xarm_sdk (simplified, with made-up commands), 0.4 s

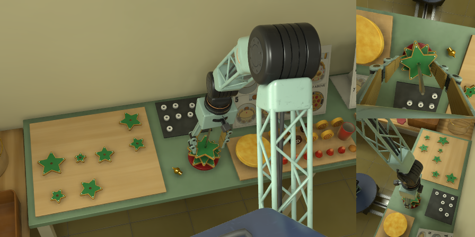R 718 -52 86, -1 0 -100, -3 100 0, 97. Base. Camera -92 374 1424, 57 -21 -80, -24 -97 8
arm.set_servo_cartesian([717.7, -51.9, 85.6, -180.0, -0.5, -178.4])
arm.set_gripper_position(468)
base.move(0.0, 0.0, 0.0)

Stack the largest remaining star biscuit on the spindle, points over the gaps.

arm.set_servo_cartesian([717.4, -51.9, 78.0, -179.9, 0.0, -178.4])
arm.set_gripper_position(518)
base.move(-0.2, 0.0, 0.0)
